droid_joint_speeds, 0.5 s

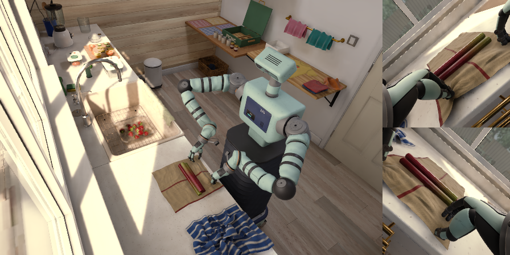R joints 79 48 -108 127 44 -83 148, 381 -95 923, 2 14 -99, 100 0 2, 27, tips 12 20 105, 18 59 105, 3 59 105. L joints 66 51 -91 128 49 -89 135, 382 95 935, 0 -14 -99, -100 1 0, 0, tips 11 -42 104, 19 -40 105, 4 -43 106. Torso joints 338. Base. Camera 966 701 2063, -41 -62 -67, -86 51 6

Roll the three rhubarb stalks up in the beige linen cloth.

[0.00, 0.00, 0.00, 0.00, 0.00, 0.00, 0.00, 0.84, 0.002, 0.017, 0.002, 0.000, -0.018, 0.001, 0.000, -0.014, 0.000, 0.00, 0.00, 0.00, 0.00, 0.00, 0.00, 0.00, 1.00, 0.000, 0.000, 0.000, 0.000, 0.000, 0.000, 0.000, 0.000, 0.000, 0.000, 0.000, 0.000, 0.000]
